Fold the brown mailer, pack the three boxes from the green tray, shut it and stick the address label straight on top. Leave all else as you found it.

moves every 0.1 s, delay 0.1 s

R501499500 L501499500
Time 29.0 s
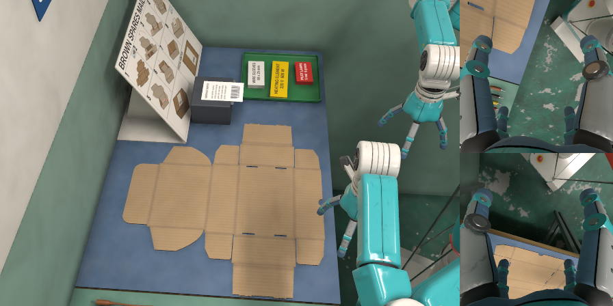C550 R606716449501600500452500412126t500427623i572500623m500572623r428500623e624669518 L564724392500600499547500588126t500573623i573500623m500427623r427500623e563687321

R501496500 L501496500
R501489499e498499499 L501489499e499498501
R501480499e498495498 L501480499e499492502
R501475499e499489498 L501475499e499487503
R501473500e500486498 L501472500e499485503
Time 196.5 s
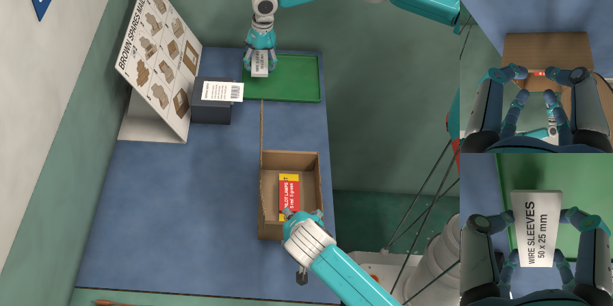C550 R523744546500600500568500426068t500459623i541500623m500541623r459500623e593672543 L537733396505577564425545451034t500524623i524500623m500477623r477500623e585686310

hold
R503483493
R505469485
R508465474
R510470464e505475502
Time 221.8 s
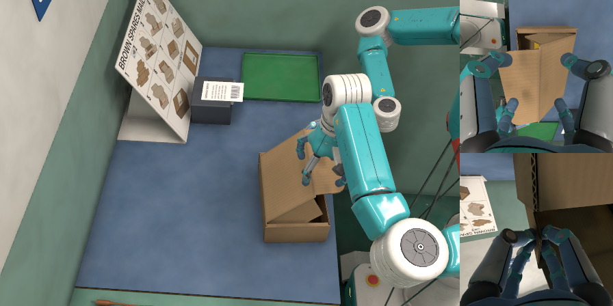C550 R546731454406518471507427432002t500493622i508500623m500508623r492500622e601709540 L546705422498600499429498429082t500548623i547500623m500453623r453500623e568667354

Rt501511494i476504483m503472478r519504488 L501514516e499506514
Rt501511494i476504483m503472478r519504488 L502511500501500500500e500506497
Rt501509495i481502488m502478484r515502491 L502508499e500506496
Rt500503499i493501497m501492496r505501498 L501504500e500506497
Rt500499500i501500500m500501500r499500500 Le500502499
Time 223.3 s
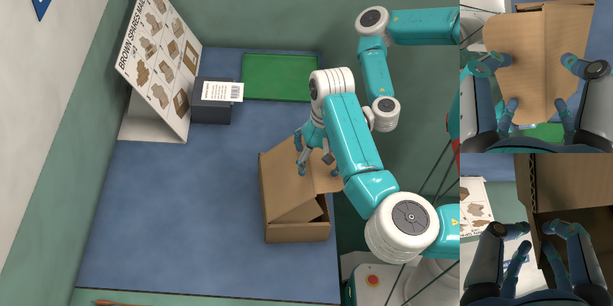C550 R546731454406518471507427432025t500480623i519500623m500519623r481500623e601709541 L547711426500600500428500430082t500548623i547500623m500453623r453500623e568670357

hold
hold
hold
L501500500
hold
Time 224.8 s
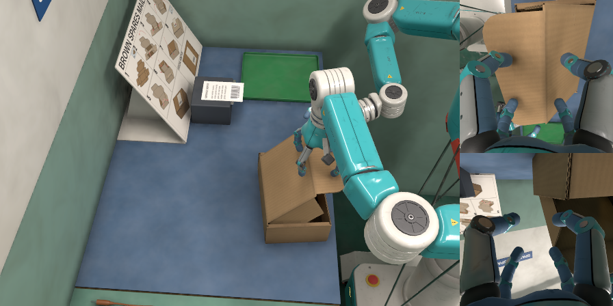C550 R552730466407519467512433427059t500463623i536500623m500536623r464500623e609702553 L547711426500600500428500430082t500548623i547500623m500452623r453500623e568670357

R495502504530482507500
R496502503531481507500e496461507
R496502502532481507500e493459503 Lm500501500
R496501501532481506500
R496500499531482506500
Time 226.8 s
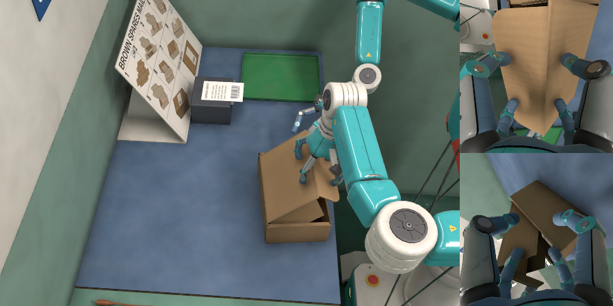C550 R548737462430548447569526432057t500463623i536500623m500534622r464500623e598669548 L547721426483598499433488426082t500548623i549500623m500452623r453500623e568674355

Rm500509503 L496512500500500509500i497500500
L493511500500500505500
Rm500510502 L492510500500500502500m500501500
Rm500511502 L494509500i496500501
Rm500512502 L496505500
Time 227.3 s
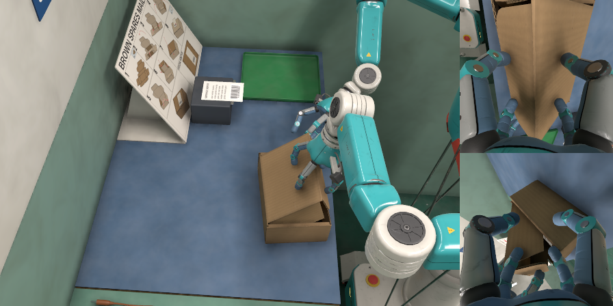C550 R549737462430548447569526432057t500463623i536500623m500534623r464500623e598669548 L545726426474597499435482426083t500548623i549500623m500451623r453500623e568676355

hold
Rm500513502 Lm500502501
L498500500i496500500
Rm500513502 L498501500i495500500
Rm500514502 L498503500500500502500
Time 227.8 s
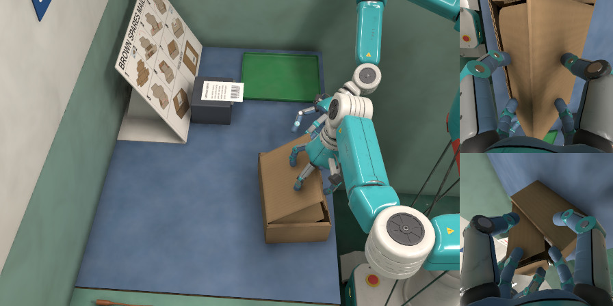C550 R548737462430548447569526432058t500463623i536500623m500534623r464500623e598669548 L545727426474597499435482426082t500548623i549500623m500452624r452500623e568677355

L498506500500500504500
Rm500515502 L499508500500500506500
L500509500500500508500
L502509500500500507500
R500505501m500515502 L504508500500500505500m500502499
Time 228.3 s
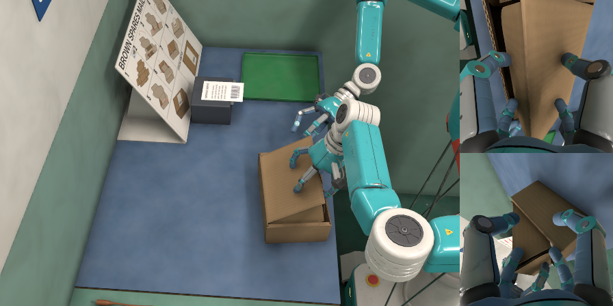C550 R548737463430548447569526432058t500463623i536500623m500535623r464500623e598669548 L545730426465594499437475427082t500548623i548500623m500452624r452500623e568678354

R501500503m500516502 L508507501500500499500
R502493506t500504500i495500500m500504502r504500500 L512507501500500493500r501500501
R504490512t500512500i488500500m500489500r512500500 L513507501500501487500m500501500
R503489517t500512500i488500500m500487499 L513506500500501483500t500498500r504500501
R502493513t500511500i492500500m500485499r511500500 L511505500500500483500t500498500i502500500m500499500r505500500
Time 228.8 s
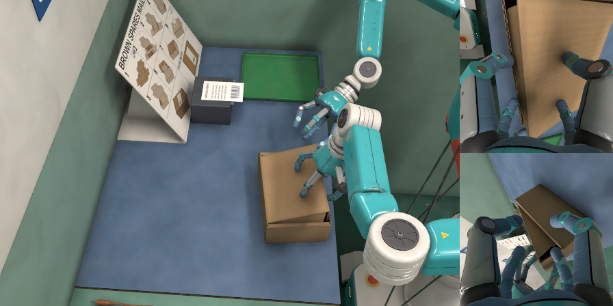C550 R549734468430549448568527432046t500473623i528500624m500532624r472500623e602665552 L550734426477597499434484426082t500549623i545500623m500453623r448500623e568681354

Rt500505500i494500500m500492499r505500500 L509506500500500485500t500498500r507500500
Rt500503500m500493499r504500500 L507506500500501489500t500499500i503500500m500499500r507500500
Rt500503499i495500498m500495498r504500498 L505506500500501493500r507500500
Rt500507497i490500496m500490496r510500496 L504507500500500496500r506500500
Rt500499500i499500500m500498500r501500500 L503508500
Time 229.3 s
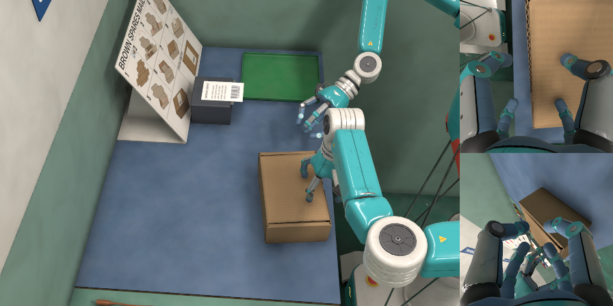C550 R549733469430549448568527432027t500481622i519500622m500521622r480500622e604665553 L554738427494600500432496426081t500547623i547500623m500453623r452500623e569685355

Rt500498501i502500501 L502507500t500501500r505500500
Rm500503502r496500502 L502505500r504500500
hold
hold
L502505499r503500501
hold
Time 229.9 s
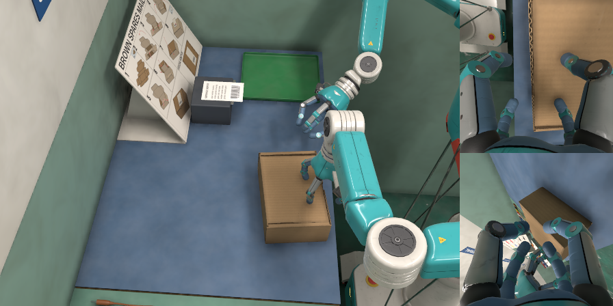C550 R549733469430549448568527432029t500479623i521500623m500521623r479500623e603665553 L554739427493600500433495426082t500548623i547500623m500453623r453500623e569685355

R499499500
hold
hold
hold
R499499504507499505500 L501500499r502500502
R497499507514497510500 L501494499t500496500i496500500m500505500r506500501
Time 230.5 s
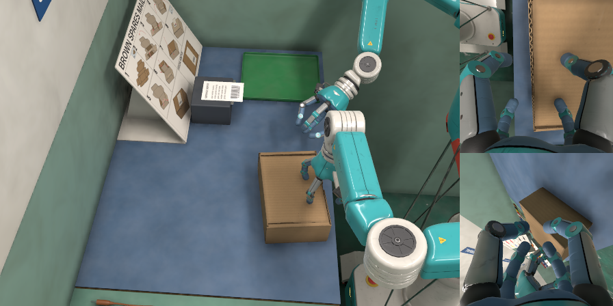C550 R548734470428549450568532434029t500479623i521500623m500521623r479500623e603664553 L554739427493600500433496426082t500548623i547500623m500453623r453500623e569685355

R496498509520495513500 L500487499t500488500i488500500m500512500r513500500
R495498512524495515500e491484487 L498482499502500499500t500488500m500512500
R494499513525495517500 L494483496506500500500t500488500i488500500m500512500r512500499
R493499514525495517500 L490487494510501500500t500488500i488500500m500512500r511500500
R490501517525495517500 L488490493511501499500t500494499i490500498m500509498r510500498
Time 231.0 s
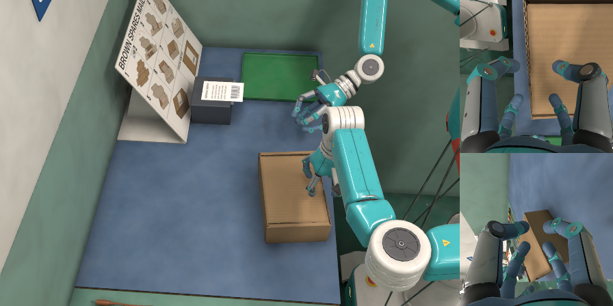C550 R545733476420546461560569460029t500479623i521500623m500522623r479500623e600659548 L552733425495600506432501426055t500534623i535500623m500466623r467500623e569683352

R487501520525495517500e498502499 L488490493511500499500t500498500i497500500m500502500r502500500
R486502522525495517500e503511507 L488490492512500500500t500497499i496500499m500503499r503500499
R485502523525495517500e504514508 L488490493512500500500t500491497i488500496m500511497r511500496
R485501523525495517500e503512506 L488490493511500500500t500499500i498500500m500501500r502500500
R486501523525495517500e504512507 L488490493511500500500t500494498i490500497m500509497r510500497
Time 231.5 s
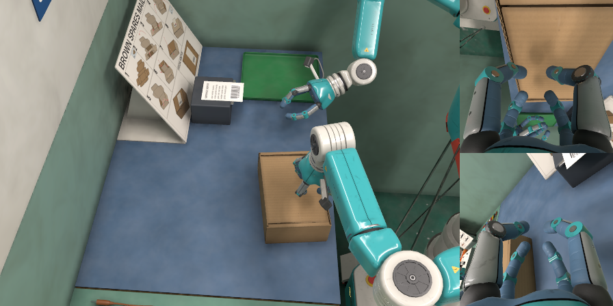C550 R536735489410533473532594510029t500479623i521500623m500522623r479500623e600662549 L544727422496595530432519429033t500524621i522500621m500477621r478500621e571686338

R486501523525495517500e505514508 L488489493512500499500t500503502i505500502m500496502r495500502
R485502522525495517500e504515507 L488490492512501499500r495500502
R485501522525495517500e504515507 L487490493511501500500
R486502523525495516500e505515506 L488491493511500500500e506506486
R484503525523495515500 L488490493512500500500e506505487
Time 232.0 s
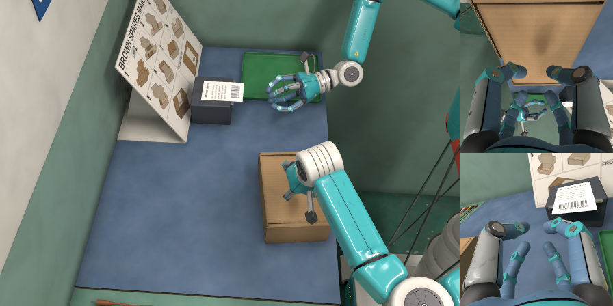C550 R528736501405516475500583556029t500479623i521500623m500522623r479500623e603670553 L537722418497587550432534436039t500526623i526500623m500474623r474500623e574690330

R483504525520496513500e503513503 L488489493511500500500
R484506521512498508500e505515505 L492493494508500499500
R486505518 L494494497506500500500
R492504510 L498498498
hold
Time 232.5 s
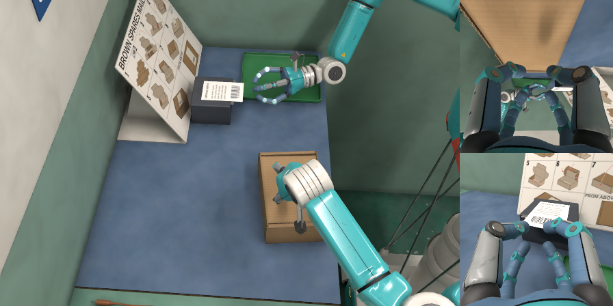C550 R520739511404509473487570570029t500479623i521500623m500522623r479500623e604676554 L532719416497579561432543441040t500526623i526500623m500474623r474500623e577691326

hold
hold
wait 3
R502498500
hold
R501498500
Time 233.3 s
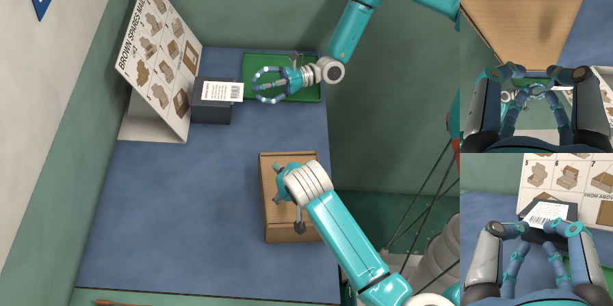C550 R520739511404509474487570570029t500479623i521500623m500522623r479500623e604676554 L532719416497579561432543441040t500526623i526500623m500474623r474500623e577691326

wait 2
R489503497
R479507495
R478505497
R483501500
R489499501
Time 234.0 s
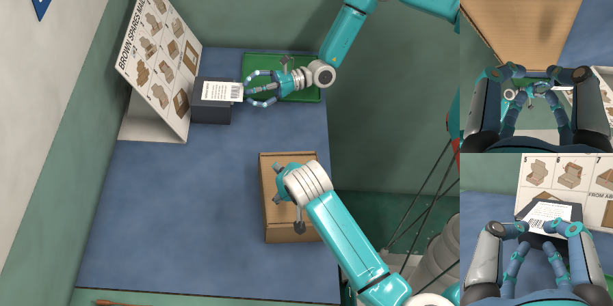C550 R512741510404509474487570570029t500479623i521500623m500522623r479500623e600679550 L532719416497579561432543441040t500526623i526500623m500474623r474500623e577691326

R494498500t500504500i497500500m500496500r503500500
R498498500t500505500i496500500m500495500r504500500
R500498500t500505500i496500500m500495500r504500500
Rt500505500i496500500m500495500r505500500
Rt500505500i496500500m500495500r505500500
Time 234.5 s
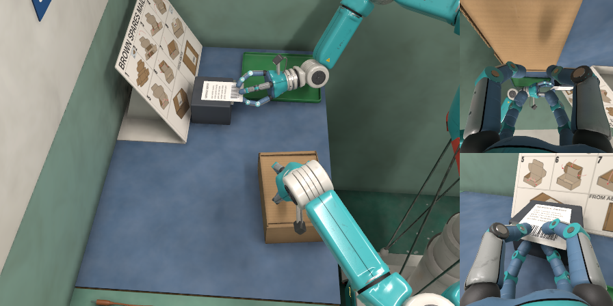C550 R509741510404509474487570570020t500484623i518500623m500517623r482500623e599680549 L532719416497579561432543441040t500526623i526500623m500474623r474500623e577691326

Rt500505500i496500500m500495500r505500500
Rt500505500i495500500m500495500r505500500
Rt500505500i495500500m500494500r505500500
Rt500505500i495500500m500494500r505500500
Rt500505500i495500500m500494500r505500500
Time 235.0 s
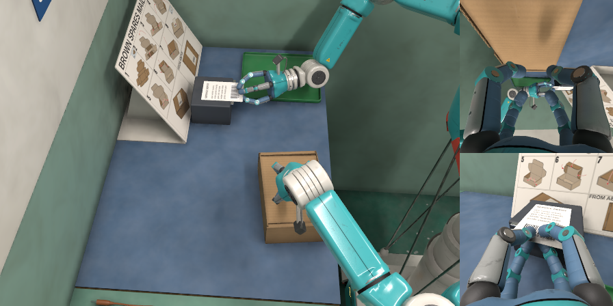C550 R509741510404509474487570570005t500491623i512500623m500510624r489500623e599680549 L532719416497579561432543441040t500526623i527500623m500474623r474500623e577691326

Rt500501500i495500500m500493499r505500500
Rt500499500i494500500m500499499r501500500
Rt500499499i494500499r500500499
Rt500506497i495500496m500492496r507500496
Rt500509496i491500494m500487494r511500494
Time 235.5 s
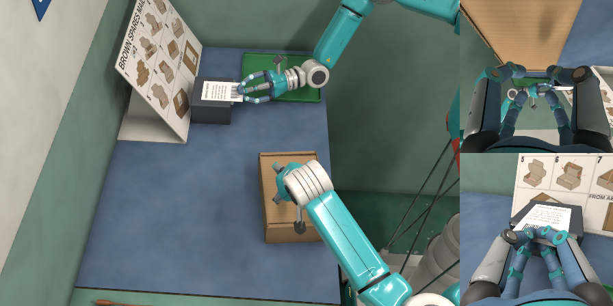C550 R509741510404509474487570570004t500491624i508500625m500509624r491500624e599680549 L532719416497579561432543441040t500526623i526500623m500474623r474500623e577691326

Ri491500494
Rt500506498i493500497m500491496r507500497
R502497500i494500497
R504494500t500506497m500491495
R507493500i493500496
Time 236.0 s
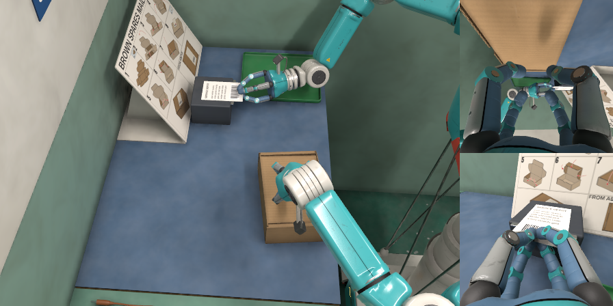C550 R509740510404509474487570570001t500493624i508500624m500507624r492500624e599679550 L532719416497579561432543441040t500526623i526500623m500474623r474500623e577691326

R510491499m500489494r508500495
R513487499t500507496i492500495r509500495
R515483498e508485508
R518479495m500489494e507482507
R518477492 L501499500
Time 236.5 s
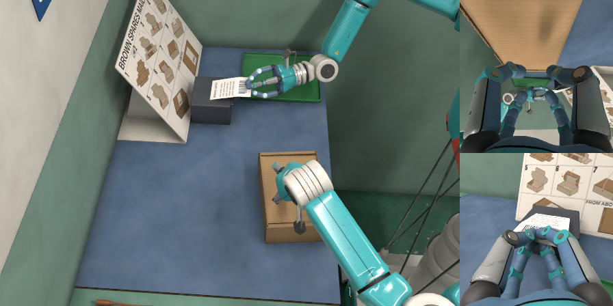C550 R517733509404509474487570570000t500493624i507500623m500507624r493500623e603672553 L532719416497579561432543441040t500526623i527500623m500474623r474500623e576692326

R512485494
Rm500488494 L501497500501500500500
L501499500
R501499499
hold
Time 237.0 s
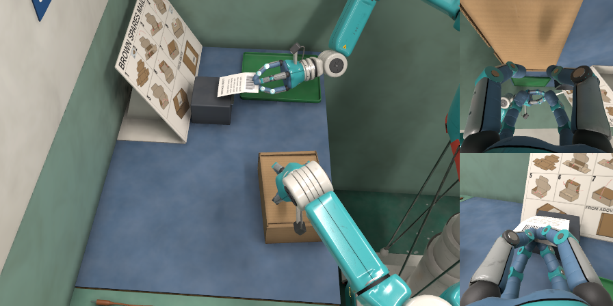C550 R519730507404509474487570570000t500493624i507500623m500507624r493500623e605670555 L532719416498579562432544441040t500526623i527500623m500474623r474500623e576692326

R502498498
R506496485500499500500
R511494470500498499500
R516492457500498498500
R519491449500498497500e483496483
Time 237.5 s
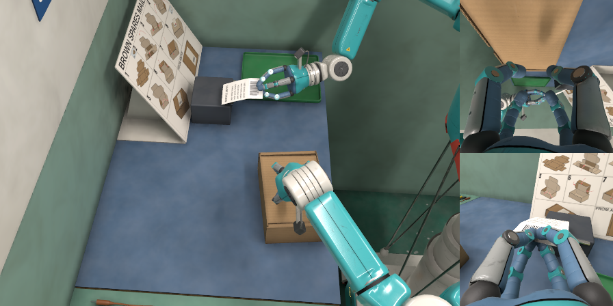C550 R524728496405511472487571570000t500493624i507500623m500507624r493500623e602669552 L532719416498579562432544441040t500526623i527500623m500474623r474500623e576692326

R520491446500497497500e479495478
R520491445500497497500e478497475
R520494446500498497500e477501471
R520495446500498497500e477502468
R520497445500497497500e478506465
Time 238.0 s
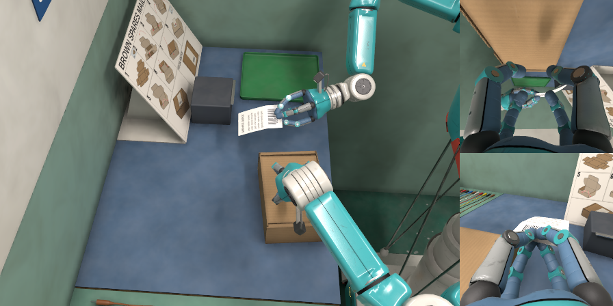C550 R533725469407515468488571569000t500493624i507500623m500507624r493500623e593668541 L532719416498579562432544441040t500526623i527500623m500474623r474500623e577692326

R521499445500497497500t500508495i492500496m500488493r508500496e479509462
R521500446500497497500e480508457
R520500447500497497500
R516499458500498498500
R511500472500499497500
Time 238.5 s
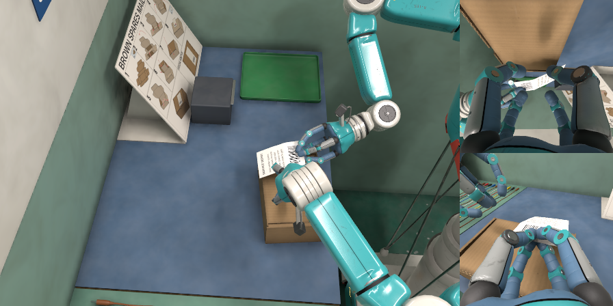C550 R544725438410521463488572568000t500493623i508500623m500507624r493500623e580672516 L532719416498579562432544441040t500526623i527500623m500474623r474500623e576692326

R509509486500499491500
R508516496500500485500 L501500502
R507515500501500480500 L499504511
R506511501501500476500 L496508521
R504507500501500477500 L494511530
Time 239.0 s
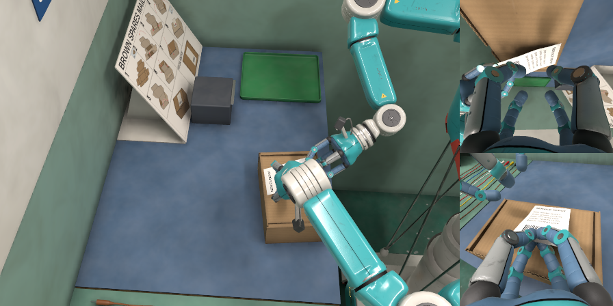C550 R548733434420547463510571569000t500493623i507500623m500507624r493500623e580669515 L531721421498579562432544442040t500526623i527500623m500474623r474500623e575693330

R503505500501499479500 L493514534
R502503500501499484500 L495515532
R502501500500500489500 L497513526
R502500500500500494500 L499507514
L500501505
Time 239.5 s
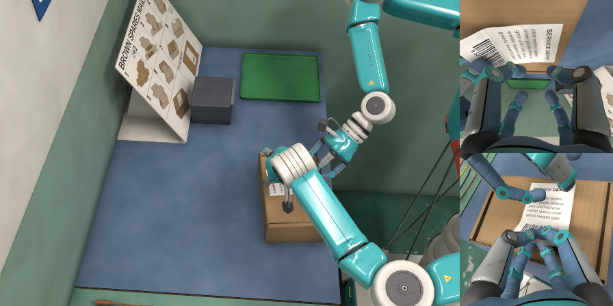C550 R549736434435567463528566570000t500494623i508500623m500506624r492500623e582662516 L529729435498579561432544441040t500526623i527500623m500474623r474500623e572696344

hold
hold
R502498499500503500500 L501504498
R503498498500505500500 L501509496
L501510497
R501499499500501500500 L501509499500501500500
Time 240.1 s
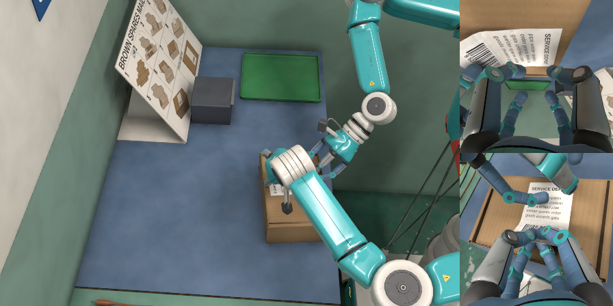C550 R550736434434567466531566569000t500494623i508500623m500506624r493500623e581663515 L529731434497579562432544441040t500526623i527500623m500474623r474500623e573698343

L501508500
L501506500
R501498500 L501505500e501500500
L502506500
L501505500t500502501
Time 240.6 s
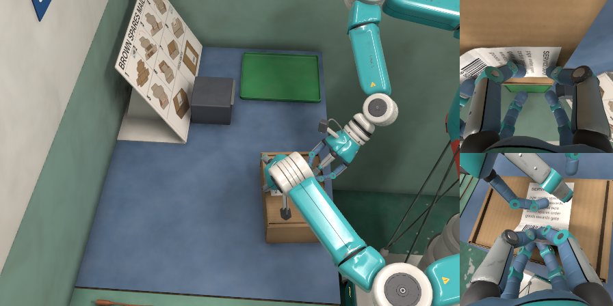C550 R550736434434567466532566569000t500494623i508500623m500507624r493500623e581663514 L528735434498579562431544442038t500525622i527500623m500474623r474500623e573699343

Rt500506497i494500497m500490494r506500497 L502505500
Rt500502499i498500499m500497498r502500499 L502505501t500505502i501500501
Rt500499500i501500500m500501500r499500500
Rt500498500i502500500m500502500r498500500 Lt500507502i502500501
Rt500497500i503500500m500503500r497500500
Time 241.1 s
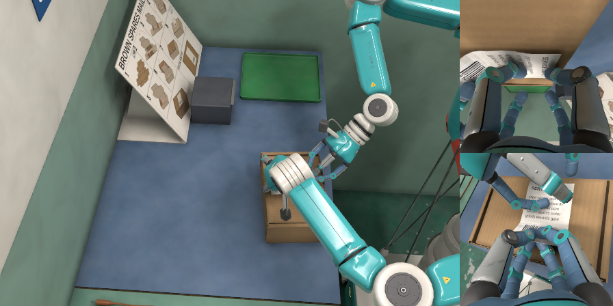C550 R550736434434567466532566569002t500492624i509500624m500507624r491500624e581663514 L528735434497579562431543442036t500523622i525500623m500474623r474500623e573699343

Rt500496500i504500500m500505500r496500500 Lt500508503
Rt500494499i505500499m500509499r494500499 Lt500509503i503500501
Rt500495500i504500500m500509499
Rt500497500m500508499r497500500 Lt500510503
Rm500507499 L501505500i503500501
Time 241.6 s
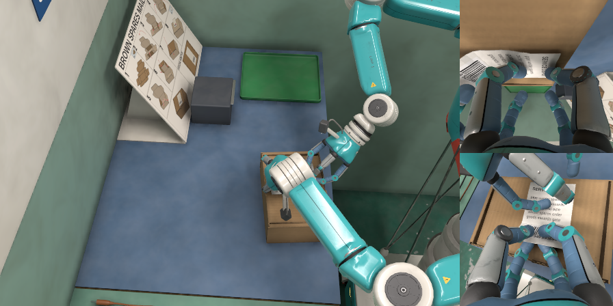C550 R550736433434567466531566569013t500486623i513500623m500513623r486500623e581663514 L529735434497579562431543442037t500524622i526500623m500474623r474500623e573699343

R501499502500501500500m500506500 Lt500511503
R503499502
R505499502m500504501r501500499 Lt500511504
R508498502m500499501 Lt500512504
R511497502t500497500i503500500m500499501r500500498
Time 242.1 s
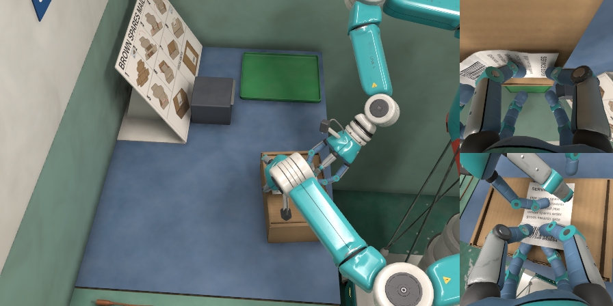C550 R550736434433567467532566568020t500485623i514500623m500519622r482500625e581663514 L529735434497579562431543442037t500524622i526500623m500474623r474500623e573699343

R515496504 Lt500513504
R518495506t500496500i505500500m500501500r497500498 Lt500514504i503500501
R517493512t500495500i506500500m500504500r495500498
R513493516r496500500 Lt500514503
R507496512i503500500r497500501 Lt500515503
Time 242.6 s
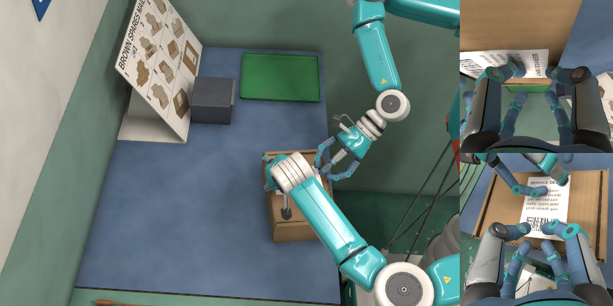C550 R558734438434567466532566568027t500480623i520500623m500520623r480500622e582661519 L529735435497578562431543442038t500525623i527500623m500474623r474500623e573699343

Rm500501500
Lt500515503
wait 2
Lt500515503
R499499500
R498499500
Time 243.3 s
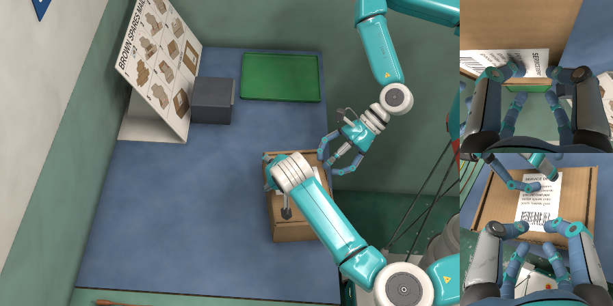C550 R559733440434567466532566568030t500478623i522500623m500522623r478500623e583661520 L529735435497578562431543442038t500525623i527500623m500474623r474500623e573699343

Lt500515503
hold
Li502500501
hold
R498499505 L500503499t500515503
R494499515 L500498499
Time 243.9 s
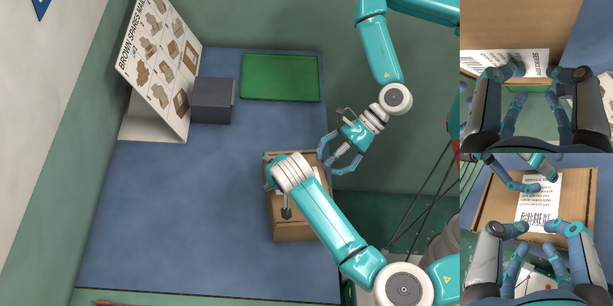C550 R558733441434567466532566568030t500478623i522500623m500522623r478500623e583661521 L529735435498578562431543442039t500526623i527500624m500474623r474500623e573699343

R491498525 L504493503499498499500
R488497532 L511491510500497500500i499500499
R487497535 L513494516500497500500t500506501
R485496535 L510499517t500497499
R484496535 L505504513t500490498
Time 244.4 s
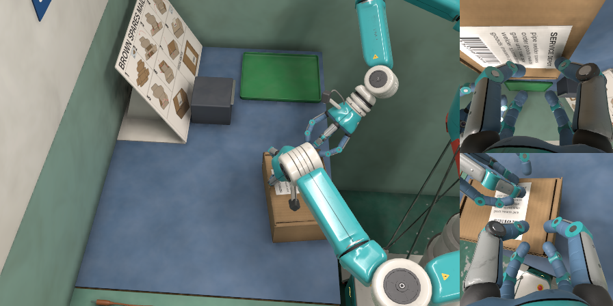C550 R552733456434567466532566568030t500478623i522500623m500522623r478500623e589658533 L533733440496579561433543440053t500539625i527500623m500474623r474500623e572698344

R482495534 L502509505t500489498
R481495533 L501509501t500490498
R481496533 L501506500t500495499
R484496529 L502501500
R488496522 L502495500t500501501
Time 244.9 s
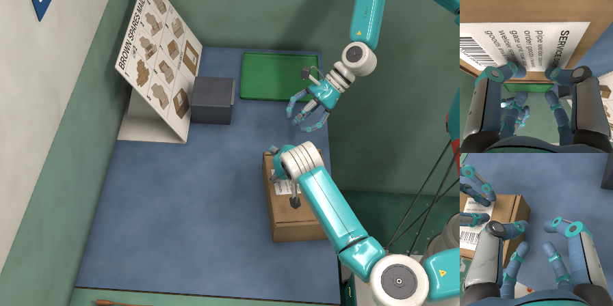C550 R541731476434567466532566568030t500478623i522500623m500522623r478500623e602654548 L533735442495579561433543439037t500523622i526500623m500474623r474500623e573700347

R493497513 L508491500
L518489501t500502501
L526494501
L528502501t500502500
L521507501t500501500
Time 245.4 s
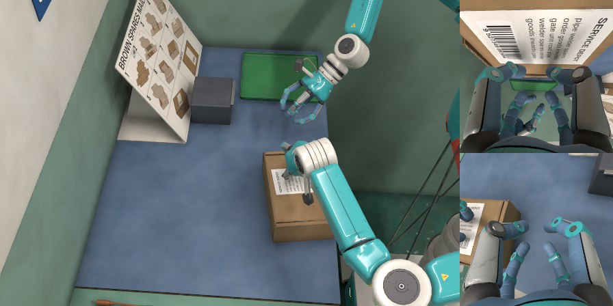C550 R539731479434567466532566568030t500478623i522500623m500522623r478500623e603653549 L543733443496579561433543439039t500526623i527500623m500474623r474500623e573700343

L511509501
L503508500
L502505500
L502502500t500503501
R500499501 L502496500
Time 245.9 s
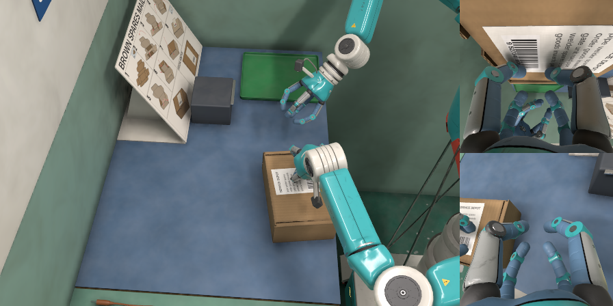C550 R540731479434567466532566568030t500478623i522500623m500522623r478500623e603653549 L545736443495579561433543440037t500524622i526500623m500474623r474500623e574702343

L502492495t500505502
L501489484e501493485
L502493476t500500501e504495478
R501498499 L503500475t500499499e507500477
L503506481t500499499
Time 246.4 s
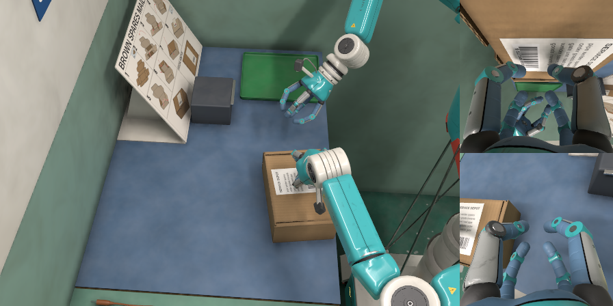C550 R539731479434567466532566568030t500478623i522500623m500522623r478500623e603653549 L546734434496579561433544439041t500527624i527500623m500473623r474500623e576700334

L501508491
L500507498
L501505501t500501501
L501502501
L502496501
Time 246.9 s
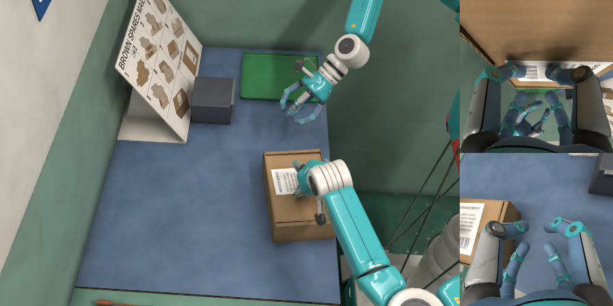C550 R539731479434567466532566568030t500478623i522500623m500522623r478500623e603653549 L546736432495579561433543440037t500524622i526500623m500473623r474500623e577701332

L495491501t500504502
L483489500
L476492499t500501500
L474498498
L480503498t500499499
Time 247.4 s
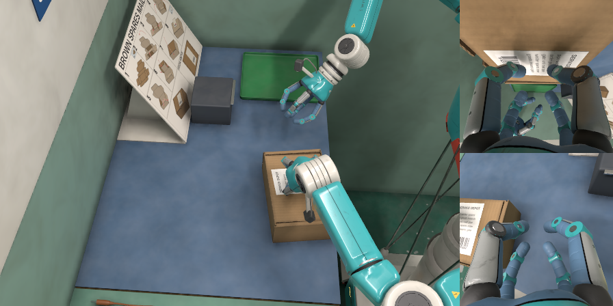C550 R539731479434567466532566568030t500478623i522500623m500522623r478500623e603653549 L536733431496579561433544440041t500528623i527500623m500473623r474500623e575699336

L491507500t500499500
L499508500
L501505500
L501501500
L502495500t500504501
